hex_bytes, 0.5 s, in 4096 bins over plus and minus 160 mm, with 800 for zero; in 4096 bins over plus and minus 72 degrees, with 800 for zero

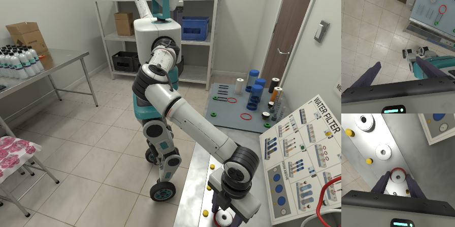R 146 589 251, 0 100 0, 58 0 -81, 59. L 39 257 1310, 0 100 0, 20 0 -98, 128. Base. Camera 633, -2 59 80, 100 3 0

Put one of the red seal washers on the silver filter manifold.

7FE7FF7FB8008008006F1800800800800800800000800800800
